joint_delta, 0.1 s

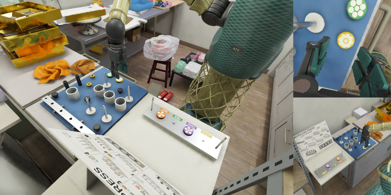R joints 136 57 26 109 -73 -63 -62, 672 -439 84, -1 0 -100, -100 -10 1, 56. Torso joints 698. Camera 1092 81 567, -56 -42 -72, -65 76 7

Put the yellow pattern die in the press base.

R498506489497490508494500
